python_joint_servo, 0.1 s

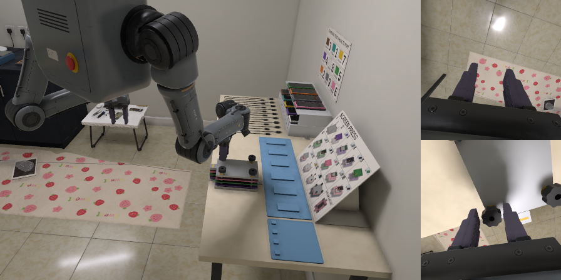R joints 13 -2 -6 77 -69 -91 -40, 451 -124 98, 1 0 -100, -91 -42 -1, 40. L joints -32 7 -1 134 29 -103 16, 245 291 188, 1 -1 -100, -65 76 -2, 44. Torso joints 613. Base. Camera -447 -761 828, 67 53 -52, 64 -77 3
right.servo_j([0.230, -0.037, -0.106, 1.351, -1.203, -1.588, -0.692])
right.gripper.move(0.040)
left.servo_j([-0.553, 0.119, -0.013, 2.333, 0.511, -1.789, 0.284])
left.gripper.move(0.044)
torso.move(0.613)
base.move(0.000, 0.000, 0.000)

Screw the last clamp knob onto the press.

right.servo_j([0.233, -0.044, -0.093, 1.343, -1.218, -1.589, -1.195])
left.servo_j([-0.553, 0.118, -0.013, 2.331, 0.511, -1.787, 0.284])
torso.move(0.614)
